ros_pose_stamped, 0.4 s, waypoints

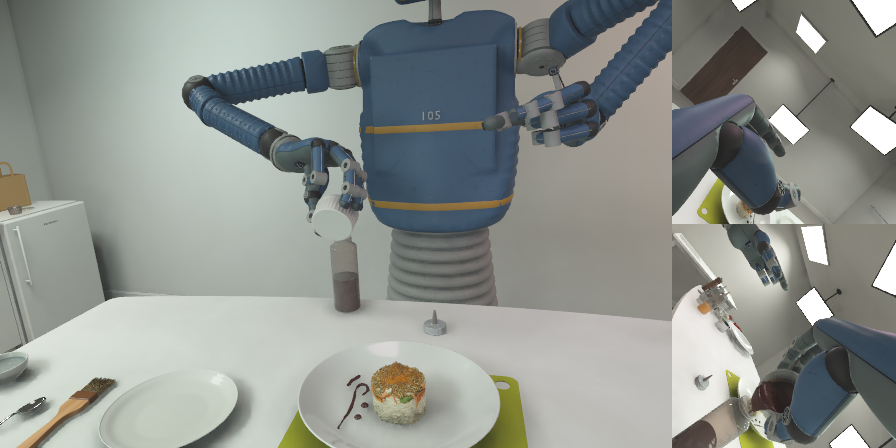R 634 -134 226, 63 32 -71, 27 76 59, 80, tips 27 20 198, 42 126 200, 11 125 199, -18 68 90. L 602 198 393, 54 -83 -11, -83 -51 -21, 35, tips 27 -33 198, 27 -117 200, 11 -70 120, -18 -65 107. Camera 1528 185 447, -91 -33 -25, -32 95 -7
right_pose: {position: {x: 0.6338, y: -0.1344, z: 0.2256}, orientation: {x: 0.231, y: 0.895, z: 0.254, w: 0.284}}
right_gripper: {position: 0.0797}
right_thumb: {thumb_x: 0.0269, thumb_y: 0.0201, thumb_z: 0.1978}
right_index: {index_x: 0.0417, index_y: 0.1261, index_z: 0.1996}
right_middle: {middle_x: 0.0113, middle_y: 0.1254, middle_z: 0.1993}
right_ring: {ring_x: -0.0184, ring_y: 0.0684, ring_z: 0.0897}
left_pose: {position: {x: 0.6016, y: 0.1981, z: 0.3930}, orientation: {x: 0.613, y: -0.424, z: 0.617, w: 0.253}}
left_gripper: {position: 0.0346}
left_thumb: {thumb_x: 0.0267, thumb_y: -0.0330, thumb_z: 0.1982}
left_index: {index_x: 0.0265, index_y: -0.1172, index_z: 0.1999}
left_middle: {middle_x: 0.0107, middle_y: -0.0697, middle_z: 0.1197}
left_ring: {ring_x: -0.0183, ring_y: -0.0647, ring_z: 0.1070}

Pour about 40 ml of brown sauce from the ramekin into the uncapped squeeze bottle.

right_pose: {position: {x: 0.6312, y: -0.1347, z: 0.2258}, orientation: {x: 0.222, y: 0.886, z: 0.260, w: 0.313}}
right_gripper: {position: 0.0651}
right_thumb: {thumb_x: 0.0276, thumb_y: 0.0367, thumb_z: 0.1962}
right_index: {index_x: 0.0409, index_y: 0.1177, index_z: 0.1988}
right_middle: {middle_x: 0.0112, middle_y: 0.1172, middle_z: 0.1975}
right_ring: {ring_x: -0.0184, ring_y: 0.0684, ring_z: 0.0896}
left_pose: {position: {x: 0.6016, y: 0.1980, z: 0.3930}, orientation: {x: 0.612, y: -0.424, z: 0.618, w: 0.253}}
left_gripper: {position: 0.0344}
left_thumb: {thumb_x: 0.0264, thumb_y: -0.0324, thumb_z: 0.1982}
left_index: {index_x: 0.0268, index_y: -0.1163, index_z: 0.1998}
left_middle: {middle_x: 0.0105, middle_y: -0.0698, middle_z: 0.1192}
left_ring: {ring_x: -0.0183, ring_y: -0.0654, ring_z: 0.1065}
